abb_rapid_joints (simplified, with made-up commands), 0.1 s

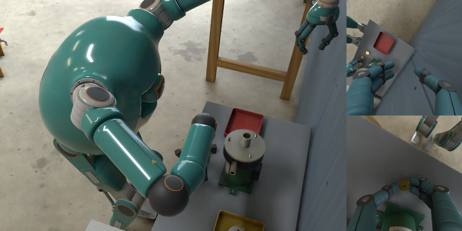R joints 98 58 -84 130 77 -79 -24, 359 -114 21, 1 0 -100, -50 87 -1, 22, tips 0 -20 144, 12 18 146, -12 19 146. L joints 142 53 -97 54 -62 105 61, 600 202 375, 0 0 -100, 87 50 0, 41, tips 0 30 145, 12 -29 146, -12 -29 146. Torso joints 402. Base. Camera 521 -858 1098, -22 65 -73, 94 34 1
T_ROB_R: MoveAbsJ [98.3,58.3,-84.4,130.4,76.7,-78.5,-24.4], v10, fine, tool0;
T_ROB_R: g_MoveTo 22.0;
T_ROB_R: Set_thumb [0.0,-20.4,144.5];
T_ROB_R: Set_index [11.5,18.2,145.9];
T_ROB_R: Set_middle [-11.5,19.3,145.9];
T_ROB_L: MoveAbsJ [142.5,53.0,-96.8,54.0,-62.2,104.5,60.6], v10, fine, tool0;
T_ROB_L: g_MoveTo 41.5;
T_ROB_L: Set_thumb [0.0,29.7,145.4];
T_ROB_L: Set_index [11.5,-28.8,146.1];
T_ROB_L: Set_middle [-11.5,-28.8,146.1];
Set_torso [401.9];
Set_base [0.0,0.0,0.0];

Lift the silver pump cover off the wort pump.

T_ROB_R: MoveAbsJ [99.8,59.1,-83.0,131.3,79.1,-79.6,-24.3], v100, fine, tool0;
T_ROB_R: g_MoveTo 25.0;
T_ROB_R: Set_thumb [0.0,-20.6,144.4];
T_ROB_R: Set_index [11.5,20.7,145.9];
T_ROB_R: Set_middle [-11.5,20.7,145.9];
T_ROB_L: g_MoveTo 41.7;
T_ROB_L: Set_thumb [0.0,29.7,145.1];
T_ROB_L: Set_index [11.5,-29.0,146.1];
T_ROB_L: Set_middle [-11.5,-29.0,146.1];
Set_base [-0.2,0.0,0.0];
